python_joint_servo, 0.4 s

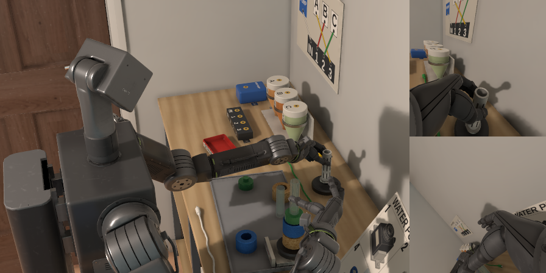R joints 18 29 -12 117 -88 42 -139, 487 -63 1164, -13 99 1, 98 13 15, 81, tips 13 -10 103, 18 89 104, 3 90 105, -11 90 102, -24 88 86. L joints 36 22 -15 63 -6 -40 101, 731 352 927, 73 -30 -61, -40 -91 -3, 20, tips 13 -24 104, 20 -55 105, 5 -57 105, -9 -36 47, -18 -35 43. Torso joints 779. Camera -10 -1100 2014, 21 83 -52, 96 -27 -5
right.servo_j([0.322, 0.500, -0.217, 2.047, -1.528, 0.726, -2.421])
right.gripper.move(0.081)
right.move_thumb(0.013, -0.010, 0.103)
right.move_index(0.018, 0.089, 0.104)
right.move_middle(0.003, 0.090, 0.105)
right.move_ring(-0.011, 0.090, 0.102)
right.move_little(-0.024, 0.088, 0.086)
left.servo_j([0.626, 0.387, -0.261, 1.098, -0.099, -0.696, 1.758])
left.gripper.move(0.020)
left.move_thumb(0.013, -0.024, 0.104)
left.move_index(0.020, -0.055, 0.105)
left.move_middle(0.005, -0.057, 0.105)
left.move_ring(-0.009, -0.036, 0.047)
left.move_little(-0.018, -0.035, 0.043)
torso.move(0.779)

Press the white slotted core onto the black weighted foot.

left.servo_j([0.625, 0.391, -0.260, 1.114, -0.091, -0.709, 1.752])
left.gripper.move(0.005)
left.move_thumb(0.012, -0.033, 0.102)
left.move_index(0.020, -0.052, 0.104)
left.move_middle(0.005, -0.051, 0.103)
left.move_ring(-0.009, -0.035, 0.047)
